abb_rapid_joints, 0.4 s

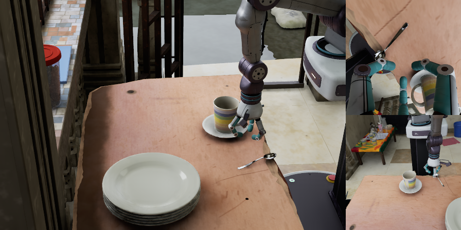R joints -18 62 126 -7 70, 322 85 75, -1 -1 -100, 61 -79 0, 33, tips 0 -23 111, 20 12 111, -20 12 111. Torso joints 541. Camera 631 1501 1056, -5 -84 -54, -100 6 0
MoveAbsJ [-17.8,61.7,125.9,-7.0,70.3], vmax, fine, tool0;
g_MoveTo 33.4;
Set_thumb [0.0,-23.2,110.7];
Set_index [20.4,11.8,111.0];
Set_middle [-20.4,11.8,111.0];
Set_torso [541.3];

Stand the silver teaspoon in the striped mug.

MoveAbsJ [-24.8,68.9,116.5,-5.3,90.3], vmax, fine, tool0;
g_MoveTo 33.5;
Set_thumb [0.0,-23.5,111.2];
Set_index [20.6,11.2,111.1];
Set_middle [-21.1,12.4,110.3];
